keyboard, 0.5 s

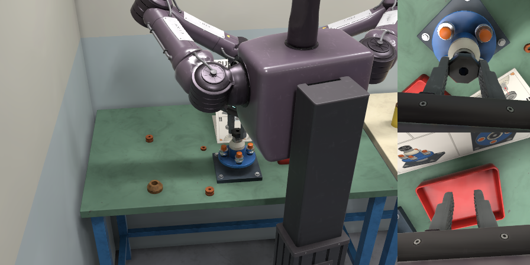R 337 935 1446, 0 100 0, 100 0 -10, 27. L 108 898 1316, 0 100 -1, -75 1 66, 38. Base. Camera 1047, -1 56 83, 100 2 0

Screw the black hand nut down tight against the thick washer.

L> d1 e55 x38
